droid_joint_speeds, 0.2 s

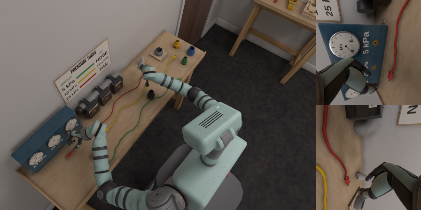R joints 52 33 -23 75 26 -93 28, 664 -354 89, 9 -71 -70, 99 13 -1, 14, tips 13 20 105, 13 58 105, 5 36 63. L joints 48 27 -26 90 33 -126 56, 590 295 92, -7 70 -71, -100 -9 0, 14, tips 13 -20 105, 13 -58 105, 5 -36 63. Torso joints 261. Base. Camera 79 367 1214, 27 -43 -86, -76 -65 9

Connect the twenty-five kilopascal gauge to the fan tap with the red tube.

[0.09, -0.11, -0.12, -0.40, -0.19, 0.28, 0.07, 0.87, 0.000, 0.010, -0.002, 0.000, -0.016, -0.002, 0.000, 0.000, 0.000, 0.01, -0.03, -0.11, -0.28, -0.13, 0.29, 0.07, 0.87, 0.000, -0.010, -0.002, 0.000, 0.016, -0.002, 0.000, 0.000, 0.000, 0.000, 0.000, 0.000, 0.00]
